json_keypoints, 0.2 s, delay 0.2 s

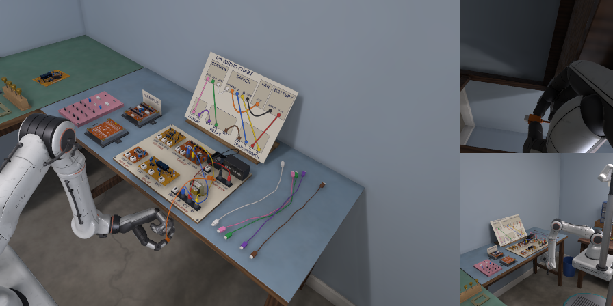R 584 -13 664, 20 -88 -43, 97 12 20, 0, tips 25 51 154, 27 80 155, 9 62 101, -14 57 90, -30 56 81. Base. Camera 133 -521 1719, 62 42 -66, 63 -77 11
{"arm": {"points": [560.8, 92.2, 716.0, 574.7, -14.5, 662.0, 594.2, -12.1, 666.0], "thumb": [24.7, 51.2, 153.6], "index": [26.6, 79.8, 154.9], "middle": [8.8, 62.0, 101.1], "ring": [-14.0, 56.9, 90.0], "little": [-30.1, 56.3, 80.8]}, "base": [0.0, 0.0, 0.000]}

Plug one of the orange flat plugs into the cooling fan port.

{"arm": {"points": [560.8, 92.2, 716.0, 574.5, -14.6, 661.9, 594.5, -12.1, 666.0], "thumb": [26.2, 63.1, 148.1], "index": [28.8, 68.8, 150.0], "middle": [8.9, 62.1, 93.8], "ring": [-13.9, 58.0, 83.4], "little": [-29.9, 58.1, 75.4]}, "base": [-0.2, 0.0, 0.000]}
